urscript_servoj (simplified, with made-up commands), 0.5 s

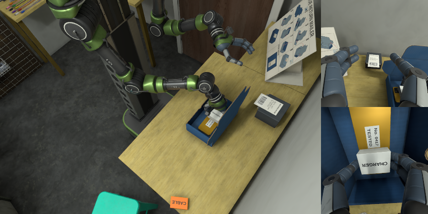R joints -29 12 90 -20 -67 -148, 550 4 859, 0 0 -100, -100 1 0, 64, tips 0 -41 145, 12 40 146, -12 40 147. L joints 10 -15 134 59 -63 50, 551 195 1117, 97 0 -24, 0 -100 0, 70, tips 0 44 146, 12 -43 147, -12 -43 147. Torso joints 668. Base. Camera 798 -505 1913, -42 30 -86, 75 64 -14
right: servoj([-0.5115, 0.2066, 1.5663, -0.3501, -1.1672, -2.5840])
right: rq_move(126)
right: set_thumb([0.000, -0.041, 0.145])
right: set_index([0.012, 0.040, 0.146])
right: set_middle([-0.012, 0.040, 0.147])
left: servoj([0.1741, -0.2655, 2.3422, 1.0269, -1.0964, 0.8646])
left: rq_move(113)
left: set_thumb([0.000, 0.044, 0.146])
left: set_index([0.012, -0.043, 0.147])
left: set_middle([-0.012, -0.043, 0.147])
set_torso([0.668])
set_base([0.000, 0.000, 0.0000])

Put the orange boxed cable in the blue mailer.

right: rq_move(87)
right: set_thumb([0.000, -0.051, 0.145])
right: set_index([0.012, 0.049, 0.146])
right: set_middle([-0.012, 0.049, 0.147])
left: rq_move(112)
